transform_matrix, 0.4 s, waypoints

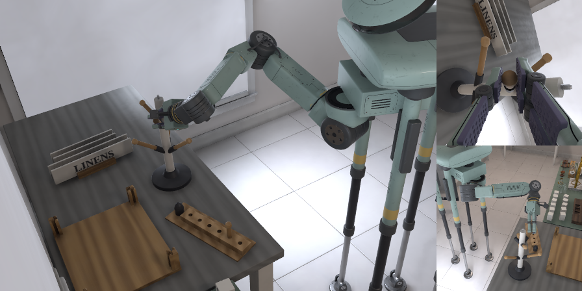R 793 -95 295, 53 -66 -53, -4 -65 76, 17. Base. Camera 683 1168 1101, -5 -81 -59, -99 11 -7
matrix: 0.847 -0.043 0.530 0.793 0.379 -0.650 -0.659 -0.095 0.373 0.759 -0.534 0.295; gripper: 0.017
base: 0.000 0.000 0.000

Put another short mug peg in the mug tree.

matrix: 0.846 -0.042 0.531 0.794 0.381 -0.649 -0.658 -0.096 0.372 0.759 -0.534 0.294; gripper: 0.027
base: -0.001 -0.001 0.000
